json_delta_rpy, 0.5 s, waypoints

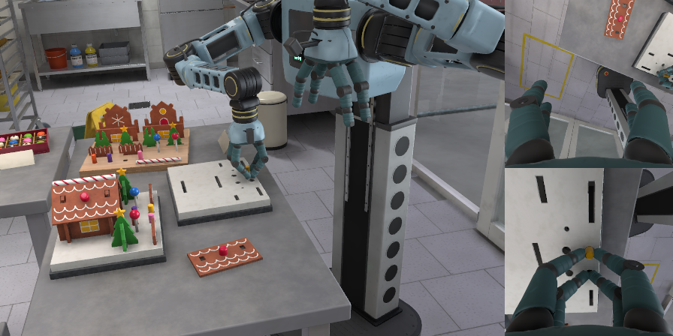R 316 -6 49, -2 -1 -100, -94 34 2, 8, tips 19 -11 131, 19 13 132, -19 6 130, -19 -7 130. L 358 329 300, 0 0 -100, 0 -100 0, 112, tips 19 66 131, 19 -66 131, -19 -66 131, -19 66 131. Base. Camera 916 945 563, -49 -77 -41, -83 56 -4

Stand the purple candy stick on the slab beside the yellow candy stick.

{"right": {"position": {"x": 0.1, "y": -0.1, "z": -0.3}, "grip": 0.30, "thumb": {"thumb_x": 0.1, "thumb_y": -12.6, "thumb_z": -0.2}, "index": {"index_x": 0.0, "index_y": 11.2, "index_z": -0.1}, "middle": {"middle_x": 0.0, "middle_y": 17.4, "middle_z": 1.2}, "ring": {"ring_x": 0.0, "ring_y": -16.3, "ring_z": 1.2}}, "left": {"position": {"x": 0.1, "y": -0.2, "z": 0.1}, "rotation": {"roll": 0.1, "pitch": -0.1, "yaw": 0.0}}, "base": {"forward": 0.0, "left": 0.1, "turn_left": 0.0}}
